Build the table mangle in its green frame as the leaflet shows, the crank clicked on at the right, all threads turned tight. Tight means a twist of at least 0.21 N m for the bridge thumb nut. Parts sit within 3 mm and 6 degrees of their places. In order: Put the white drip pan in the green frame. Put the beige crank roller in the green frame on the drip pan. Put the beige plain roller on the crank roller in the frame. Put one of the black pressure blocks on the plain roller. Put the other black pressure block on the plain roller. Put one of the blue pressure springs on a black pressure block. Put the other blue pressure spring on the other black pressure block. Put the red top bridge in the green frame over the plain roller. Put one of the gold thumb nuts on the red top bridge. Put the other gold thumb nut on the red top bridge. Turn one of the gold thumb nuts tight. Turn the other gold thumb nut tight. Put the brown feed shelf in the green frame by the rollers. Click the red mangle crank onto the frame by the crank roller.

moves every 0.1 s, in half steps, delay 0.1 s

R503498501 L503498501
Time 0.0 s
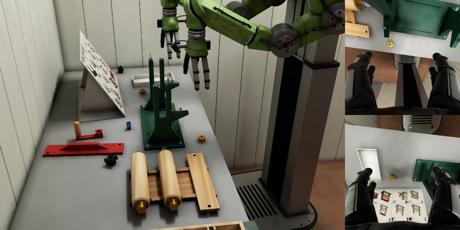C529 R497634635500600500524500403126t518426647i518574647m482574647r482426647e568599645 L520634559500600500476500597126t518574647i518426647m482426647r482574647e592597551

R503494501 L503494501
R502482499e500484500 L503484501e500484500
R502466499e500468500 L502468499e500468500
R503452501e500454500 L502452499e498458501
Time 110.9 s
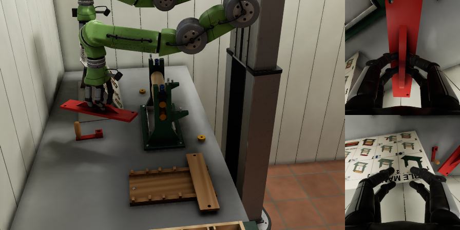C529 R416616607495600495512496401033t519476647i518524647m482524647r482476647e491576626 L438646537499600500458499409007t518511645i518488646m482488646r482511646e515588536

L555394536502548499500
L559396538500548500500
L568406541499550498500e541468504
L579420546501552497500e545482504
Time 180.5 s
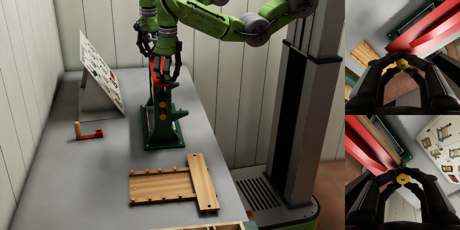C529 R478625601500600500415500552000t518493646i518507645m482509646r482492646e544574638 L495625540498600503551498586000t518506645i518493645m482491646r482509646e567589555

Rt500513495i500484492m500484492 Lt500498499i500503499
Rt499513494i500483491m500483491 Lt501496498i500504498
Rt498506496 Lt501494497i500506496
Rt499500499i500497499m500497499 Lt500493497i500509495
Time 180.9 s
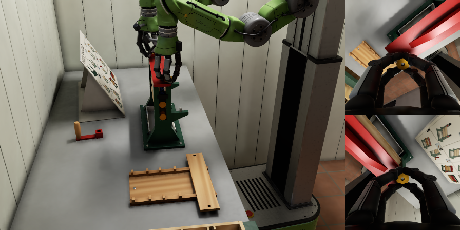C529 R477625601500600500415500552000t520496646i518507646m482507645r482494645e545574638 L495625540498600503551499586000t519506645i518493646m482491646r482509646e567589555

Rt499501498m500495497 Lt499496498i500511494
Rt498502497i500495497m500493496 Lt499498499i500513493m500509496r500488495
R501498502500504500500t498504496i500492495m500489494 L499496503500504500500
R501498502500522500500t498506496i500490494m500486493 L499496503500522500500
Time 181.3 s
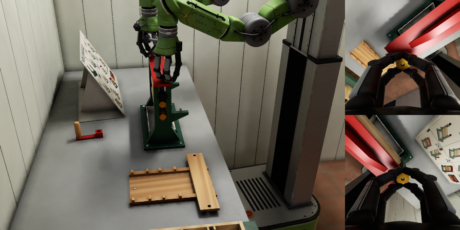C529 R478625601500600500415500552000t519494645i518508646m482508645r482494645e545574638 L495625540498600503551498586000t519506645i518494645m482492646r482508646e567589555

R501498502500546500500t498508497i500488494m500484492 L499496503501546502500
R503496501500576500500 L499496503501576502500
R503496501501600502500 L499496503499600503500
R501498502501610502500 L499496503498612501500
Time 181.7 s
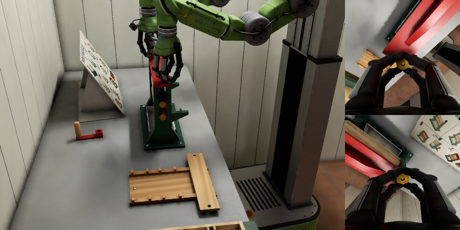C529 R477625601500600500436500577000t518494645i518506644m482507645r482494645e544576638 L495625540499600504575498566000t519507645i518494644m482493646r482508646e567587555

R501498502498612501500t501503499i500496499m500495498 L501496502500614500500i500502500
R501498502498612501500t501505499i500494499m500492497 L501496502500614500500t499494498
R501498502500612500500t501507498i500492498m500489496 L501496502500614500500t499492498i500504500
R501498502502612499500t500509498i500489497m500486495 L499498503500614500500t498491497i500507498m500507497
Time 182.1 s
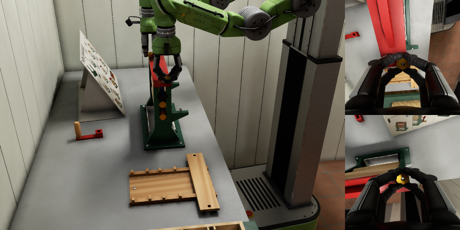C529 R477625601500600500513500599000t519494645i518507645m482508646r482495645e544579638 L495625540502600503599498490000t519506645i518493645m482493645r482508646e567583555

R501498502500612500500t499510497i500487495m500485494 L498498501500614500500t498490496i500510496e497474502
R503498501500612500500t498510495i500485492m500484492 L499498503500614500500t497490495i500512494
R503500501500612500500 L499498503500614500500
R501500502500612500500t499501497i500496497m500499498 L498498501501612502500
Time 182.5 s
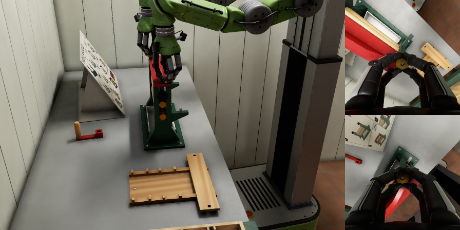C529 R478625601500600500582500558000t519495647i518507646m482505646r482494645e543582637 L495625540504600501559498420000t518504646i518493646m482493645r482508646e567578555

R501498502500612500500t498502496i500495496m500498497 L498496501501612502500
R501498502499612498500t498504495i500494495 L498496501500614500500e505478504
R503498501499612498500t498507495i500492495m500494495 L499496503498614501500
R503496501500612500500t498509495i500491495m500491495 L499496503498614501500
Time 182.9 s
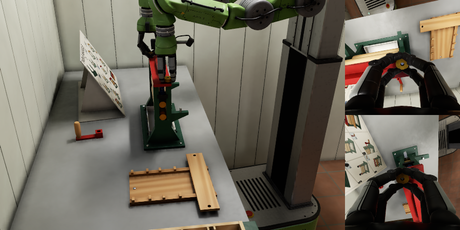C529 R477625601500600500598500479000t518493645i518506644m482508645r482496644e542585637 L495625540504600499481499402000t518504645i518493646m482493646r482507646e568574556

R503496501500610500500t498512496i500489495m500488494 L499496503500610500500t500501499i500503498
R503496501500594500500 L499496503500594500500t501502499i500505497
R503496501500578500500 L499496503501578502500t500502498i500508495
R503496501500568500500t500502500i500497500m500496500 L501496502501570502500i500512494e506484501
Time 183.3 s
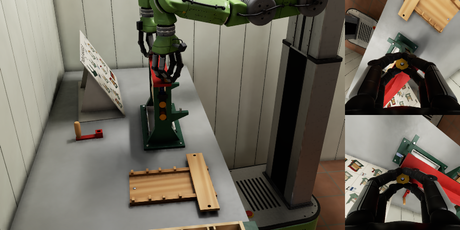C529 R477625601500600500549500413000t518494645i518507644m482507644r482496644e541588636 L495625540501600496414499449000t519505645i518492646m482493646r482507646e570571557

R502496499500568500500t501503499i500495499m500493500 L501496502498570501500i500516492
R502496499500568500500t501505499i500492499m500491500 L501496502498570501500t498499501
R503498501500564500500t500507498i500490497m500490499 L500496500500566500500
R503498501500548500500t499509496i500488495m500488495r500508496 L498496501500550500500
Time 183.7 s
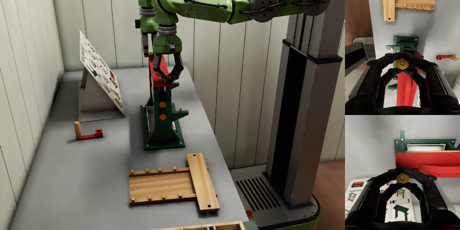C529 R477625601500600500507500400000t519493646i518507646m482507646r482496645e541589636 L495625540499600496400499491000t519506644i518492645m482494645r482508646e571569557

R503500501500532500500t498511494i500487493m500487493 L498496501501534502500t499498501i500507499e497504499
R501498502500490500500 L503498501500490500500t498499501i500512497m500504498e497502499
R501498502500478500500 Li500514495
Rt499503498m500500497 Lt497499500i500516493
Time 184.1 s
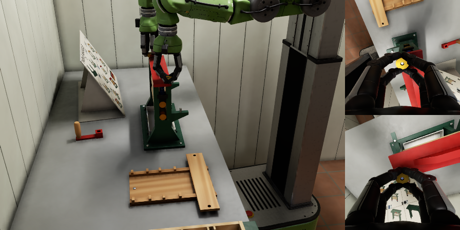C529 R477625601500600500488500401000t519494646i518506646m482505646r482495645e541589636 L495625541499600497400499509000t519505646i518491647m482495645r482508646e572569557

Rt498503498i500488494m500502498r500509496 Lt496498498i500517491
Rt497504497i500491495m500503498 Lt496497497
R501496502500508500500t497506496i500493496m500499497 L501500502500506500500
R501496502500528500500t497507496i500495497m500496497r500507497 L501500502500518500500t500498499i500505498
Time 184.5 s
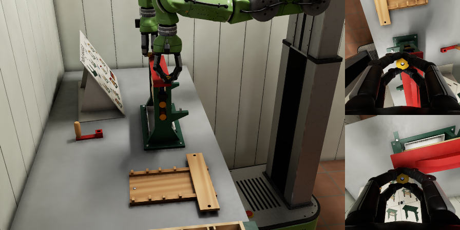C529 R477625601500600500492500400000t519494645i518506645m482507644r482495645e541589636 L495625540499600496400499505000t518506645i518492646m482495645r482508646e572568557

R500496500500548500500t498509496i500495497m500492498 L501498502500530500500t500497499i500507496
R502496499498560501500 L503498501500536500500i500509495
R502496499498566501500 L502498499500534500500t498497500m500503499
R500496500500568500500 Lt497498500m500501499
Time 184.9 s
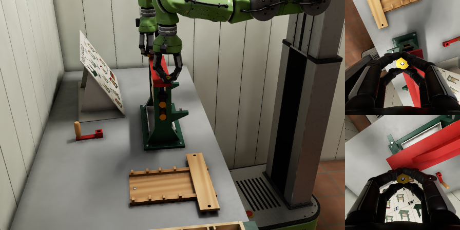C529 R477625601500600500463500407000t518494645i518506645m482508645r482497644e541590636 L495625541499600497402500522000t520504645i518489646m482496645r482508646e572568557

R500496500500568500500t501504499i500495498m500493499 Lt495500500i501512495m500499501
R500496500501570502500t502506498m500489497r500504498
R500496500500570500500t502509497i500498499m500488497r500502499
R500496500500570500500t501513495m500486495r500501500
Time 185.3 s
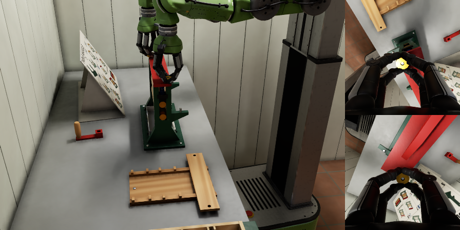C529 R477625601500600500423500436000t519492646i518505645m482509646r482498644e541590636 L495625541499600497404500529000t520503645i518489646m482496645r482508646e572568557

R503496501500570500500t499507497i500501500m500484493
R503496501500570500500t498504498i500502500m500483492r500499500
R503498501500480500500 L503498501500500500500
Rt499503498i500502500r500499500
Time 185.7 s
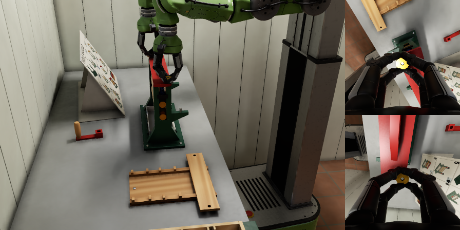C529 R477625601500600500402500480000t520492647i518504644m482509647r482499644e540590636 L495625541499600497404500529000t520503645i518489646m482496645r482508646e572568557

Rt499504498i500500499m500486493r500503499
Rt498506497i500497499m500489495r500506498
Rt497509495i500496498m500490495r500506497
R503498501500506500500t496511494i501495498r500507497
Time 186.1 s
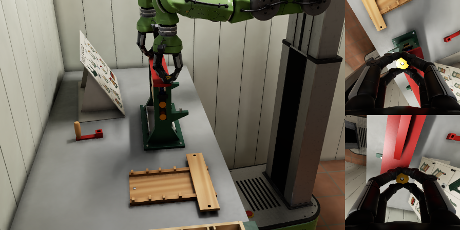C529 R477625601500600500408500460000t519493646i518506644m482505646r482496645e541590636 L495625541499600497404500528000t520503645i518489646m482496645r482508646e572568557

R503498501500518500500t496513493i501495498
R503498501500530500500
R501498502500536500500
R501498502500532500500t501504498
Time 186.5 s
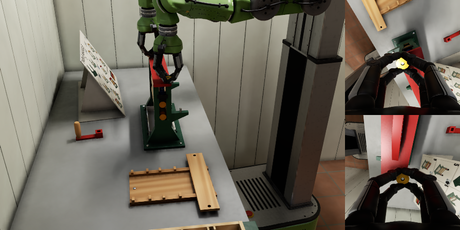C529 R478625601501600500403501477000t518492646i518504644m482509647r482499644e541590636 L495625541499600497404500528000t520504645i518490646m482496645r482508646e572568557

R500496500500520500500t502508497i500497499m500486494r500503499
Rt502512495i500499499m500485493r500502499
R503498501500498500500t500510496i500501500m500486494r500502499 L503498501500500500500
Rt499506498r499500500
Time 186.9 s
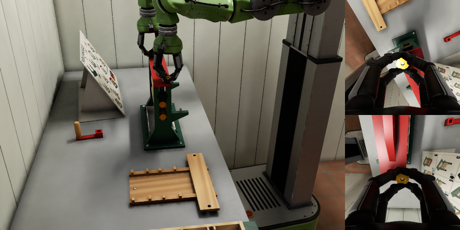C529 R477625601501600500402501482000t520492646i518503644m482509647r482499643e540590636 L495625541499600497404500528000t520504645i518490646m482496645r482508646e572568557

Rt499504498i500502501
hold
hold
R504498502500494500500t499502499i500501500m500492497 L501498502500494500500t499500500i500506497r500494497
R504498502500486500500t500501500m500500499r500499500 L501498502500486500500t499500500i500501500r500499500
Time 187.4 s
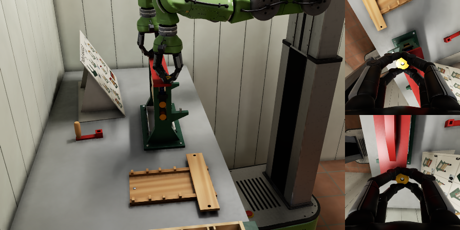C529 R477625601501600500402501481000t520491646i518503644m482510647r482499644e540590636 L495625541499600497404500527000t520504645i518490646m482496645r482508646e572568557

R503498501500484500500t500499500i500501500m500502500r500498500 L503498501500484500500t500501500i500499500m500498500r500502500
R503498501500484500500t500498500i500502500m500502500r500497500 L503500501498484501500t499502500i500499500m500497500r500503500
R503498501500486500500t500498500i500502500m500502500r500497500 L503500501498484501500t499503500i500498500m500496500r500503500
R503498501500488500500t500497500i500503500m500503500r500497500 L503498501500486500500t499503500i500498500m500496500r500503500
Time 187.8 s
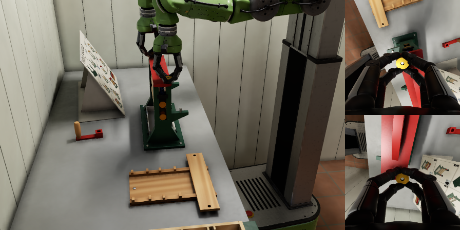C529 R477625601501600500405501468000t520489647i518505644m482512647r482497643e540590636 L495625541499600497401500515001t521505645i518488646m482495645r482510646e572568557

Rt500493500i500511501m500507500r500488502e504490502 Lt498512501i500492500m500489501r500507500
Rt499491500i500518502m500508500r500481503 Lt498518501i500489500m500482502r500509500
Rt499492500i500521503r500478504 L503498501t498519501i500492500m500480502
Rt499496500i500516503r500480503 Lt499508501i500497500m500489501
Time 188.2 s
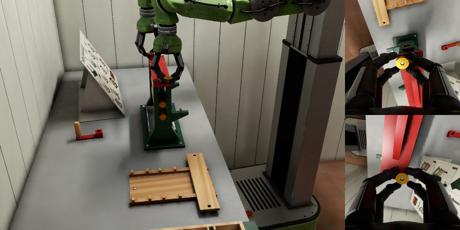C529 R477625601501600500407501464019t519481647i518517645m482519647r482485645e541589636 L495625541499600497400500510024t519519646i518479646m482482646r482518646e572568557

Ri500503501r500495501 Lt500499500i500501500m500499500
Ri500497500r500503500 Lt500496500m500503500r500501500
Ri500495500 Lt500497500
Lt500482499i500511499m500511500r500489499
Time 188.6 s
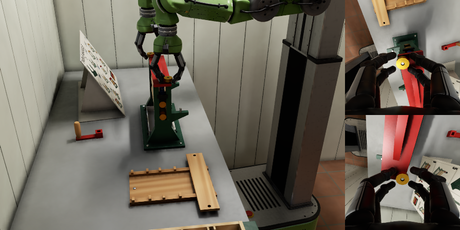C529 R477625601501600500407501464029t518479647i518523647m482521647r482476647e541589636 L495625540499600497401500510027t519522646i518479646m482478646r482521646e572568557

Rr500502500 Li500511499m500511500
Li500511499m500512499r500488499
R504498502 Lt500491497i500510498m500511497r500491498
Lt499488495i500512497m500510497r500493498
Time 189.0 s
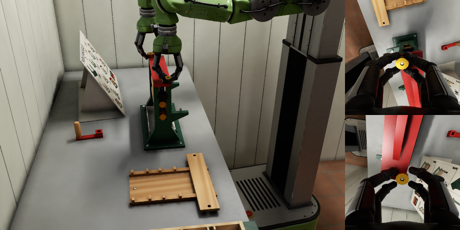C529 R477625601501600500407501464026t518479647i518521647m482521647r482479647e541589636 L495625540499600497401500510004t519508647i518489646m482488646r482510646e572568557

Lt499486493i500513496m500514495r500489496
Lt498487493i500513496r500486495
Lt498489494i500512496r500485494
Lt498491495i500507497r500484493
Lt497493495i500505497r500483491
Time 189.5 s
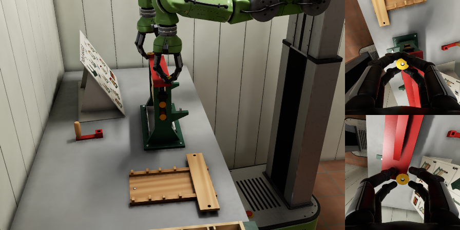C529 R478625601501600500407501464026t518479647i518521647m482521647r482479647e541589636 L495625540499600497400500510000t519503645i518491647m482491646r482509646e572568557

hold
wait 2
L504498502500514500500
L504498502500526500500
L504498502498534501500
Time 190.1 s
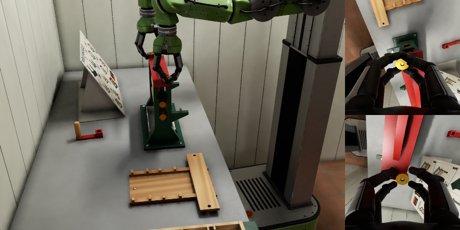C529 R477625601501600500407501464026t518479647i518521647m482521647r482479647e541589636 L495625540499600498402500519000t518502643i518490646m482491646r482509646e572568557

L504498502498538501500
L504498502498536501500t500505503i500506498r500491497e498504501
L502496503500528500500t499508504r500489496
L502496503500516500500t498510505r500487496
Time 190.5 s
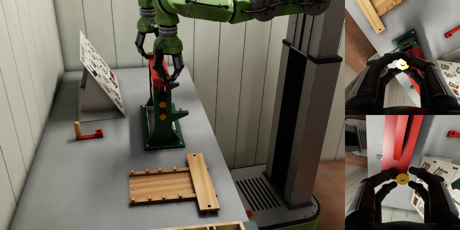C529 R478625601501600500407501464026t518479647i518521647m482521647r482479647e541589636 L495625540499600498408500539000t520502644i518490646m482495645r482508645e572568557

L499498503498508501500t496511505r500486495
Lt496505502i500507498r500485494
L501498502t497498498i500511496r500486492
L501498502500502500500
